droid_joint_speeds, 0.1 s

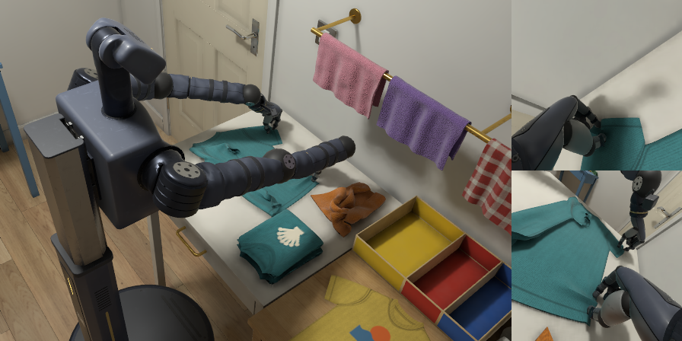R joints 68 0 -50 9 87 -73 -94, 661 -86 816, 1 0 -100, 1 100 0, 7, tips 14 30 125, 15 61 126, 6 43 74, -10 40 66, -21 40 59. L joints 60 24 -71 59 36 -53 50, 712 183 816, 1 0 -100, -100 -9 -1, 5, tips 15 -33 124, 16 -61 126, 6 -43 74, -10 -40 66, -21 -39 59. Torso joints 718. Base. Camera -365 -965 2095, 48 54 -69, 78 -62 6

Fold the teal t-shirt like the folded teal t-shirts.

[0.00, -0.02, 0.00, 0.00, -0.01, 0.01, 0.02, 1.00, 0.004, 0.016, 0.001, 0.006, -0.019, 0.001, 0.000, 0.000, 0.000, 0.000, 0.000, 0.000, 0.000, 0.000, 0.000, -0.02, 0.03, 0.00, 0.07, -0.02, -0.02, 0.03, 1.00, 0.000, -0.012, 0.000, 0.003, 0.017, -0.004, 0.000, 0.000, 0.000, 0.000, 0.000, 0.000, 0.000, 0.000, 0.000, 0.000, 0.000, 0.000, 0.00]
